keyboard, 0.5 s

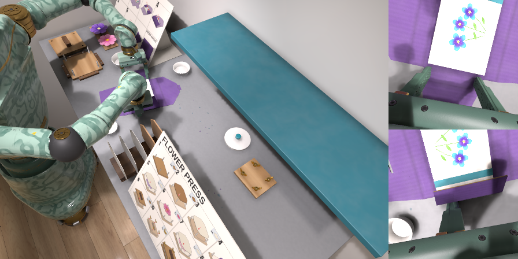R -183 844 633, -5 98 17, 94 -1 33, 0. L -219 854 835, 10 95 -29, -94 0 -33, 84. Base. Camera 870, 4 83 55, 100 -5 0

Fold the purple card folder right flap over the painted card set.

R> a6 r4 w17 i8 j3
